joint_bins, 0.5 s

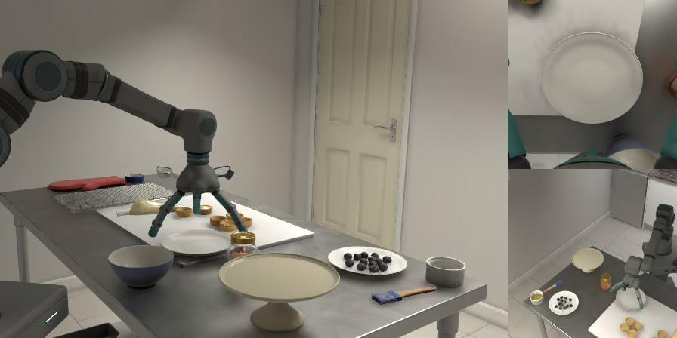R joints -60 23 12 79 0 67 134, 385 489 67, 0 0 -100, 27 -96 0, 184, tips 0 -132 159, 115 66 161, -115 66 161. Camera 735 -858 507, -14 97 -19, 99 15 1

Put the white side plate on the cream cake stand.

128 130 131 129 128 122 128 255 128 128 128 128 128 128 128 128 128
